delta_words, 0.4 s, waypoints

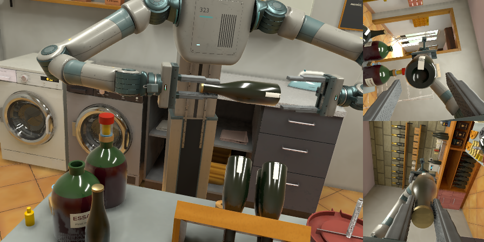R 124 265 954, 99 2 14, -2 100 0, 34. L 364 267 990, -99 -1 -15, 1 -100 0, 85. Base. Camera 744, 3 37 93, 100 -9 0

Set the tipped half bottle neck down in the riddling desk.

R right 1 up 5 away 1 tipaway 1 tipright 4 close 10 L left 35 down 6 near 10 cw 1 tipleft 2 B500500500
